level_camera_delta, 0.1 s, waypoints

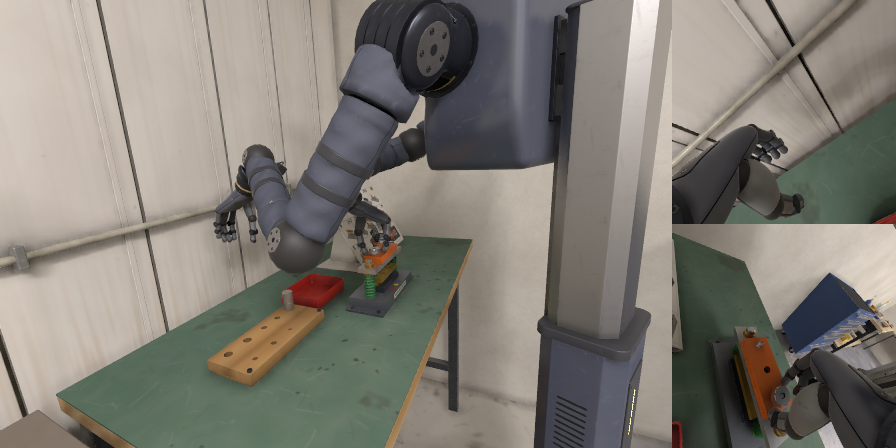R 81 245 794, -1 100 0, 98 1 22, 20, tips 15 22 124, 15 72 125, 6 43 74, -10 40 66, -21 39 60. L -266 193 822, 0 100 0, 88 0 -48, 59, tips 15 -10 125, 21 -84 126, 4 -84 126, -12 -84 122, -28 -86 110. Base. Camera 1206, -2 21 98, 100 8 0

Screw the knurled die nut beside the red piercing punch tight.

R500499500500500500494t500504500i500495500m500500500r500500500l500500500 L500499500500500500501t500500500i500500500m500500500r500500500l500500500 B500500500
